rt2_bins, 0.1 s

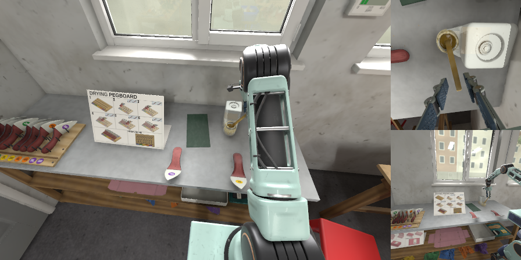R 673 -73 169, 5 -22 -97, 99 17 1, 40. Base. Head 6 49. Camera -2 143 762, 66 7 -75, 10 -99 0

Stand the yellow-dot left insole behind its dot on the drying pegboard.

0 128 128 128 128 128 128 181 128 128 128 128 128
